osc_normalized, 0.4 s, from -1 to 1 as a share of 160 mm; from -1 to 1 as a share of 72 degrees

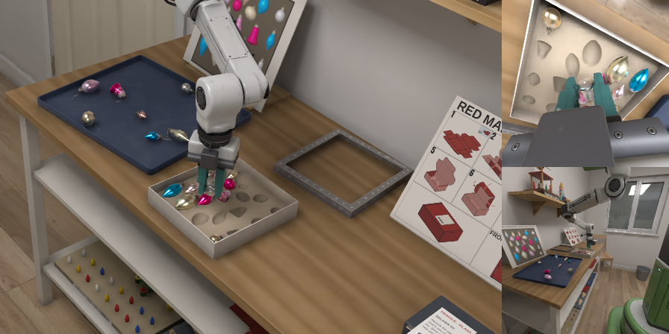R 567 -321 93, 0 0 -100, -59 81 0, 24. Base. Camera -292 -1285 1087, 57 57 -59, 75 -66 9

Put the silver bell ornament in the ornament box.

[-0.017, -0.357, -0.023, -0.002, -0.005, -0.394, 0.54, 0.000, 0.000, 0.000]
